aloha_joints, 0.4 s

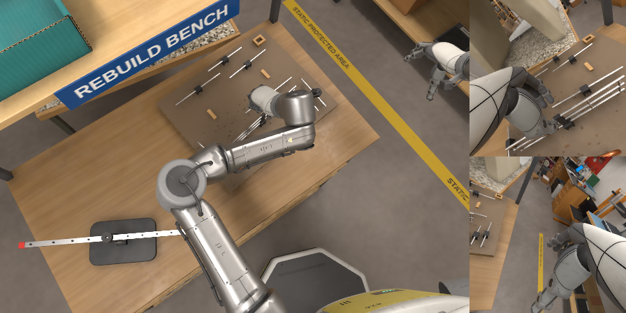R joints 69 74 -38 100 -107 86 -141, 632 -298 276, 0 0 -100, 100 0 0, 104, tips 9 -10 133, 25 112 135, 7 113 135, -11 113 131. L joints 88 43 -86 106 58 -91 115, 697 101 125, 0 0 -100, -86 -51 0, 32, tips 15 -26 134, 26 -75 135, 7 -75 135, -11 -43 72. Torso joints 613. Base. Camera 272 295 1098, 29 -7 -95, -23 -97 0
[1.536, 0.756, -1.505, 1.856, 1.004, -1.587, 1.999, 0.31, 0.015, -0.026, 0.134, 0.026, -0.075, 0.135, 0.007, -0.075, 0.135, -0.011, -0.043, 0.072, 1.202, 1.284, -0.664, 1.742, -1.861, 1.496, -2.462, 1.00, 0.009, -0.010, 0.133, 0.025, 0.112, 0.135, 0.007, 0.113, 0.135, -0.011, 0.113, 0.131, 0.613, 0.000, 0.000, 0.000]

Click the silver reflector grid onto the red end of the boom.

[1.493, 0.738, -1.529, 1.846, 0.955, -1.567, 2.020, 0.31, 0.014, -0.027, 0.134, 0.026, -0.075, 0.135, 0.007, -0.075, 0.135, -0.011, -0.043, 0.071, 1.201, 1.284, -0.664, 1.743, -1.861, 1.496, -2.461, 1.00, 0.009, -0.010, 0.133, 0.025, 0.112, 0.135, 0.007, 0.113, 0.135, -0.011, 0.113, 0.131, 0.612, 0.000, 0.000, 0.000]
